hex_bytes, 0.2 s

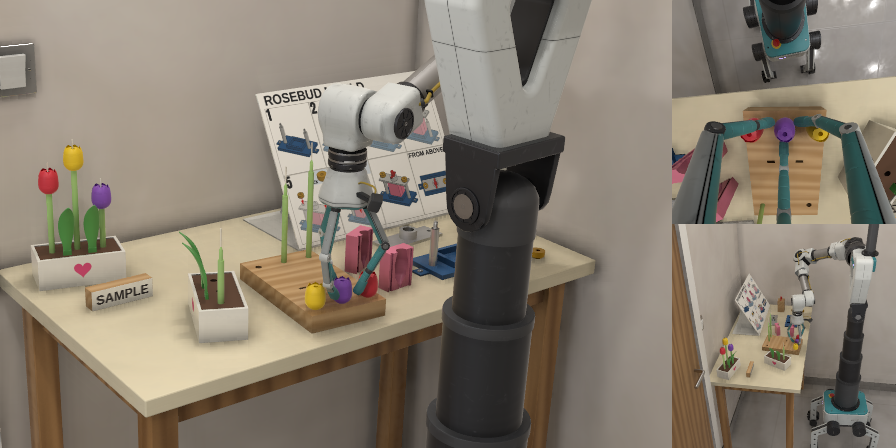R 38 731 1638, 1 100 0, -100 1 -3, 34, tips 0 -23 199, 20 12 199, -20 11 199. Camera 785, 1 36 93, 100 -4 0

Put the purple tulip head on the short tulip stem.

8008008007EB7EF817D4B80082B8007D37E28008377E2800
